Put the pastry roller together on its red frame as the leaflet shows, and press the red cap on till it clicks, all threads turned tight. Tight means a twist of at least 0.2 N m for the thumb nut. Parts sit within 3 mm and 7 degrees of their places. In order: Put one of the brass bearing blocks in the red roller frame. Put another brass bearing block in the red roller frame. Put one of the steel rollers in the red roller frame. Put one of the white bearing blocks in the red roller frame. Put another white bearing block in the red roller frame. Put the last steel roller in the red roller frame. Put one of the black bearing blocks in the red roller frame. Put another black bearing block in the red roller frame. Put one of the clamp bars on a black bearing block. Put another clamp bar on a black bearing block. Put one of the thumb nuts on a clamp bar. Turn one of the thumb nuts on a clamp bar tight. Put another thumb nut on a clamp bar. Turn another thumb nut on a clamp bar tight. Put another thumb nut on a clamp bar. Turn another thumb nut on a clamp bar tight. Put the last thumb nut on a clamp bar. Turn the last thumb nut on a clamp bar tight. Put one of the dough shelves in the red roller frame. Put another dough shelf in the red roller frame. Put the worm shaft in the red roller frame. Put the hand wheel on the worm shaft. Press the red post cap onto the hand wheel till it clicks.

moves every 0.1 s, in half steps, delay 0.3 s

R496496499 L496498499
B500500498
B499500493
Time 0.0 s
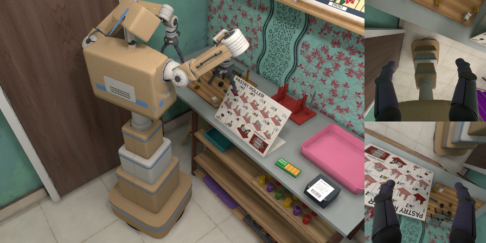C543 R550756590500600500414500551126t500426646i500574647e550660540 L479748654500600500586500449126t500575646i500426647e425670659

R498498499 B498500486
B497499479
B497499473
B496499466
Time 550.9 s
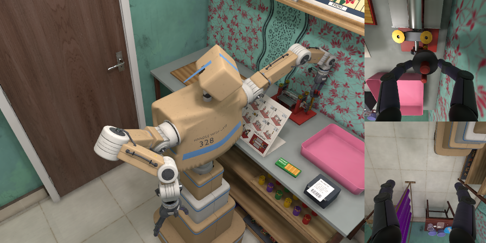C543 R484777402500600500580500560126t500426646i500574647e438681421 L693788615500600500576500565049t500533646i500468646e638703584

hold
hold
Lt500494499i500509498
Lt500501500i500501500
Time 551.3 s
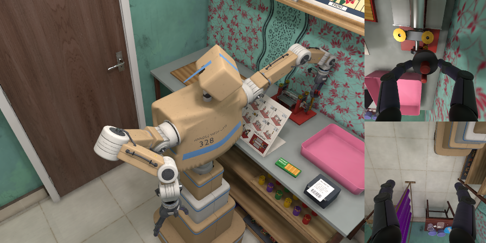C543 R484777402500600500580500560126t500426646i500574647e438681421 L693788615500600500573500569049t500533646i500468646e638703585

Lt500502500i500498500
Lt500504500i500496500
Lt500510500i500490500
Lt500511500i500488500
Li500491500
Lt500503500i500496500
hold
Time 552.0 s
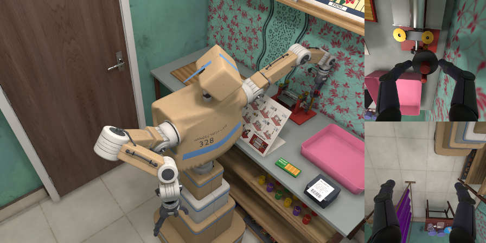C543 R484777402500600500580500560126t500426646i500574647e438681421 L693787615500600500573500568059t500538646i500463647e638703585

hold
L496486500
L496468500
L496446502
L494428502
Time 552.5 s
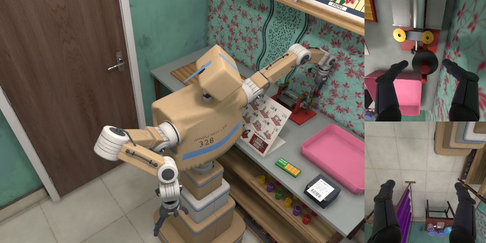C543 R484777402500600500580500560126t500426646i500574647e438681421 L693787615500600500573500568075t500546646i500455647e638703585

L483420507
L469424513
L454436520
L444448525
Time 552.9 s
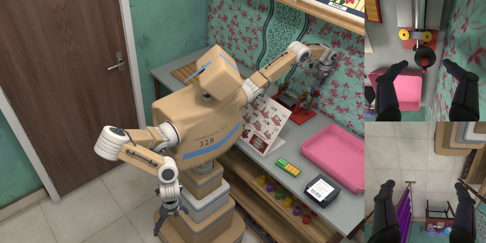C543 R484777402500600500580500560126t500426646i500574647e438681421 L693778615500600500573500568075t500546646i500455647e636698584

L444460523
L454468520
L467474515
L475482510
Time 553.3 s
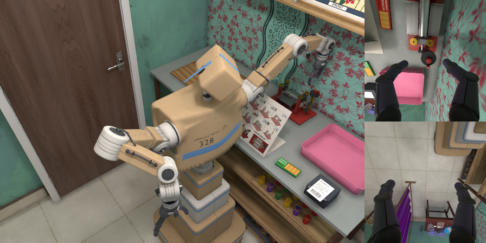C543 R484777402500600500580500560126t500426646i500574647e438681421 L683763620500600500573500568075t500546646i500455647e627686584

L483488507
hold
hold
L498498500
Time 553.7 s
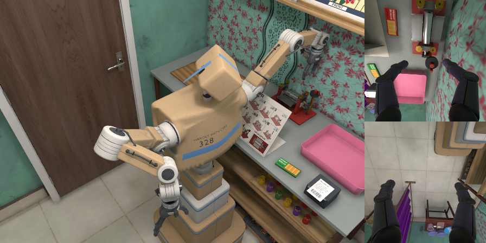C543 R484777402500600500580500560126t500426646i500574647e439681421 L677759622500600500573500568075t500546646i500455647e624683584

hold
hold
hold
hold
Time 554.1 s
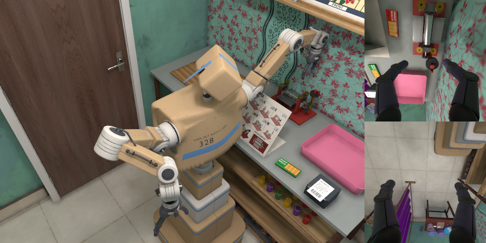C543 R484777402500600500580500560126t500426646i500574647e439681421 L677759623500600500573500568075t500546646i500455647e624682584

hold
hold
hold
hold
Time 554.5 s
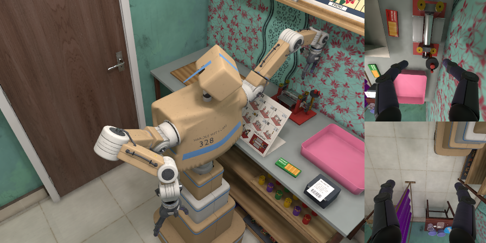C543 R484777402500600500580500560126t500426646i500574647e439681421 L677759623500600500573500568075t500546646i500455647e624682584

done
